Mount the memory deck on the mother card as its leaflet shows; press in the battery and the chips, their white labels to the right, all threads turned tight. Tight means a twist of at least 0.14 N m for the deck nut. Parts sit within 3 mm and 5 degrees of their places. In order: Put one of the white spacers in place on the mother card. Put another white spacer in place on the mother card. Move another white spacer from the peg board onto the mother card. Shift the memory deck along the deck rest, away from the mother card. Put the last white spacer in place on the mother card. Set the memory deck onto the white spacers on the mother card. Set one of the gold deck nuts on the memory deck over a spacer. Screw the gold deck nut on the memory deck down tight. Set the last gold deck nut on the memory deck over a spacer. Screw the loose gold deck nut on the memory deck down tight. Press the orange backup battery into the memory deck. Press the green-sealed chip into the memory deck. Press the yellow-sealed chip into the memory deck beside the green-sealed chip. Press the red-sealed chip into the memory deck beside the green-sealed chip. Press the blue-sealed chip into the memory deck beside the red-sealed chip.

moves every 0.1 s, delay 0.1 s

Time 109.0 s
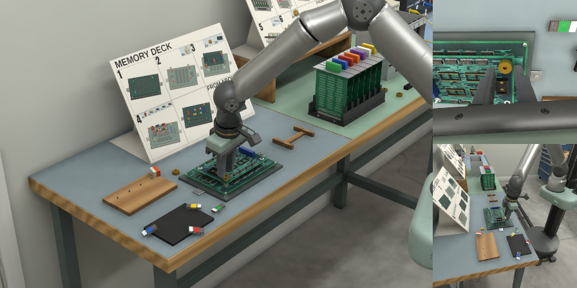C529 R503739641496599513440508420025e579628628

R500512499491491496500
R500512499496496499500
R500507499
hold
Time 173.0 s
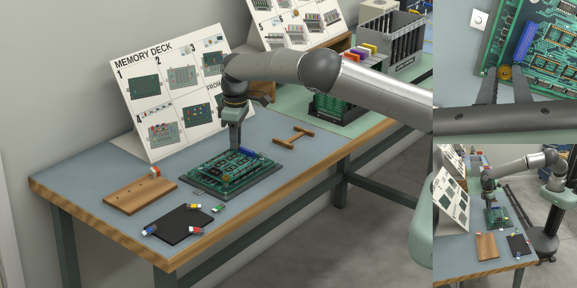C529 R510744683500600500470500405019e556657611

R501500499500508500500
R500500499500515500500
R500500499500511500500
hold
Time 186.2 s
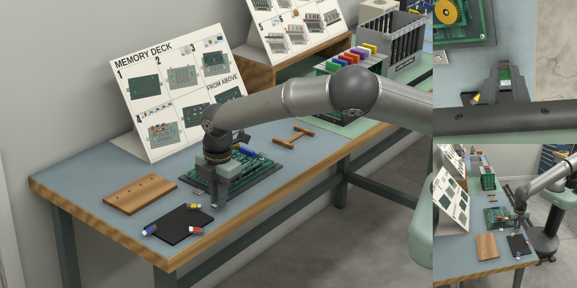C529 R499747619500600502575501434014e567650572

R506478517499465499500e505481516
R506488519500461499500
R506495521500459499500
R507497520500459499500
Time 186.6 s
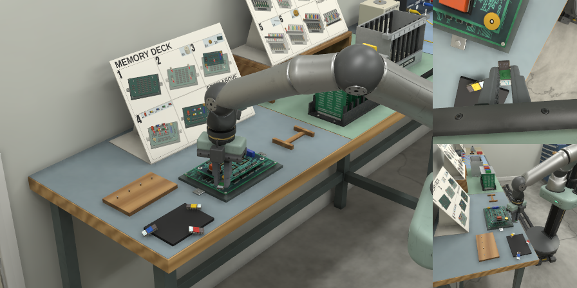C529 R501738626500600501597501478014e570642579

R506499520500459500500
R507500520500459500500e501490521
R507499520500458499500e501491521
R506499520500458499500e502491522
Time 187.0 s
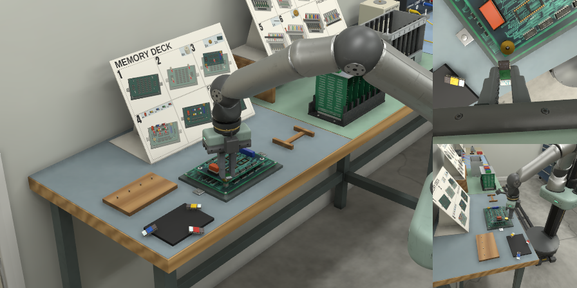C529 R505737635500600501592500539014e570636589

R506499521500459500500e503492523
R507500520500459500500e503492523
R507500520500459500500e504492524
R507500520500459499500e503493524
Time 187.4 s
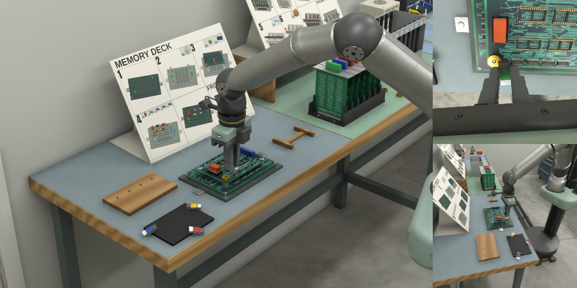C529 R508737644500600501551500586014e572632599

R507499520500458499500e504494524
R506499520500458500500e504495523
R506501521500459500500e505496523
R507501520500460500500e505496523
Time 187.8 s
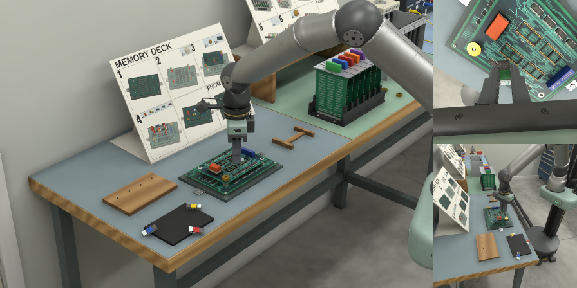C529 R511737653500600500489500599014e574630610

R506503519500462500500e504498522
R505505517500466500500e502500520
R504508512500474500500e500502515
R503510507500484500500
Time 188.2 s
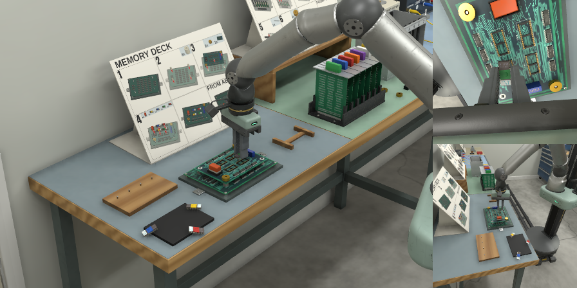C529 R513738661500600500437500578014e576629619

R502507503500492500500
hold
R500500500
hold
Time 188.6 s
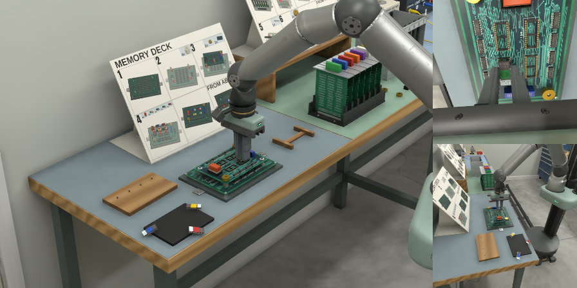C529 R514741663500600500426500567014e575629622

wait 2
R500501500
R500503500
R500504500
R500505500
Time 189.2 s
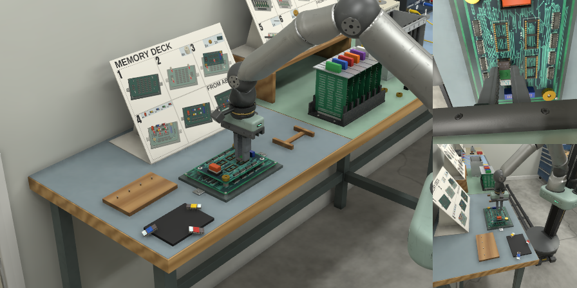C529 R514742663500600500426500567014e575630622

R500505500
R500504500
hold
hold
R499504500
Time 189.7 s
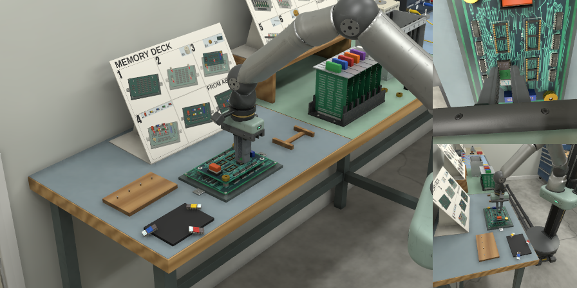C529 R514743663500600500426500567014e574631623

R500506500
R500508500
R500510500
R500510500
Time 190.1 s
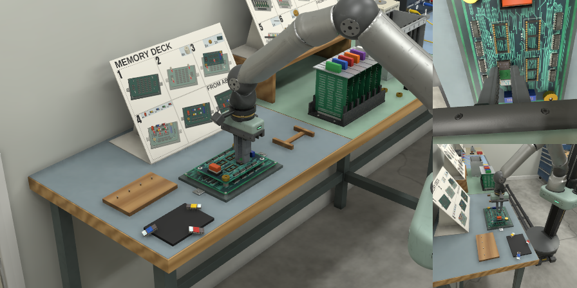C529 R514744663500600500426500567015e574631623

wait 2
R499507500
R499505500
R499501500500500500500
R500499500
R500498500
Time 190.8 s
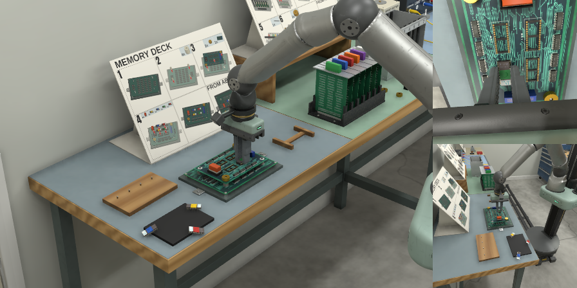C529 R514744663500600499426500567014e574631623

hold
hold
R500500500
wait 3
R500500500500500500511
hold
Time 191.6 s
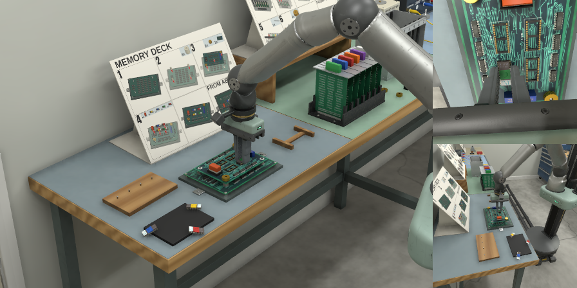C529 R514744663500600499426500567014e575631623

hold
hold
R500497500
R499488499
R495482493500504500500
